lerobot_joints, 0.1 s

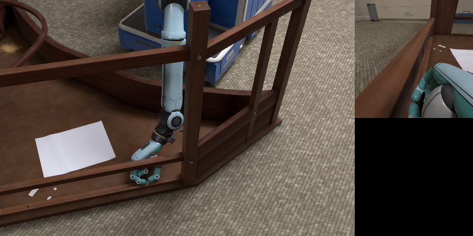R joints -30 103 25 27 62 -33 19, 974 313 40, 40 38 -83, 69 -72 0, 0, tips 19 42 128, 22 66 130, 8 54 75, -12 51 66, -26 50 60. Camera 1666 824 1287, -60 -34 -72, -51 86 2
{"j1.pos": -29.5, "j2.pos": 103.5, "j3.pos": 25.3, "j4.pos": 27.0, "j5.pos": 61.7, "j6.pos": -32.7, "j7.pos": 19.1, "grip.pos": 0, "thumb_x.pos": 18.9, "thumb_y.pos": 41.7, "thumb_z.pos": 127.7, "index_x.pos": 21.9, "index_y.pos": 66.1, "index_z.pos": 130.3, "middle_x.pos": 7.7, "middle_y.pos": 53.6, "middle_z.pos": 74.9, "ring_x.pos": -12.2, "ring_y.pos": 51.0, "ring_z.pos": 66.4, "little_x.pos": -26.2, "little_y.pos": 49.9, "little_z.pos": 60.1}

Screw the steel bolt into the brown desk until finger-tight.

{"j1.pos": -25.0, "j2.pos": 100.0, "j3.pos": 35.6, "j4.pos": 19.5, "j5.pos": 34.6, "j6.pos": -26.1, "j7.pos": 30.0, "grip.pos": 5, "thumb_x.pos": 18.9, "thumb_y.pos": 38.6, "thumb_z.pos": 127.7, "index_x.pos": 21.0, "index_y.pos": 71.6, "index_z.pos": 130.3, "middle_x.pos": 7.7, "middle_y.pos": 53.6, "middle_z.pos": 76.9, "ring_x.pos": -12.2, "ring_y.pos": 50.0, "ring_z.pos": 68.4, "little_x.pos": -26.2, "little_y.pos": 48.9, "little_z.pos": 62.1}
